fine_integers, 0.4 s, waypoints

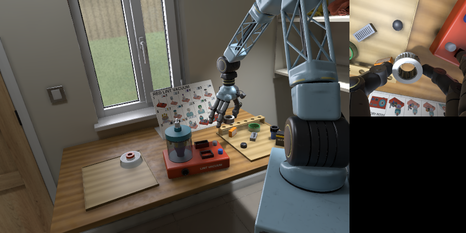R 415 -475 173, 1 -1 -100, 53 85 0, 51, tips 0 -39 176, 30 97 176, 0 35 178, -30 95 175. Base. Camera 119 649 699, 44 -80 -40, -89 -44 -10
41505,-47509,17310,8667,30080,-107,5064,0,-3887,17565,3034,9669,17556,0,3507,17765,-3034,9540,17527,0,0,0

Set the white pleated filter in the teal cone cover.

45421,-42212,24660,9145,29943,-74,3572,0,-3374,17485,3034,9464,17670,0,2711,17586,-3034,9435,17579,4,0,3
